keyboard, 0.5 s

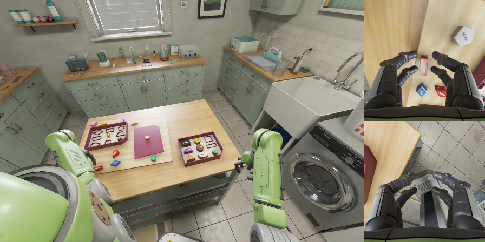R 302 656 299, 0 100 0, 75 0 -66, 34, tips 18 -25 147, 18 25 147, -18 24 146, -18 -25 146. L -515 699 343, 0 100 -1, -39 0 92, 29, tips 18 23 147, 18 -22 147, -18 -22 147, -18 22 147. Base. Head 15 45. Camera 743, -1 70 71, 100 2 0

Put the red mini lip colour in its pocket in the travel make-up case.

L> f11 s1
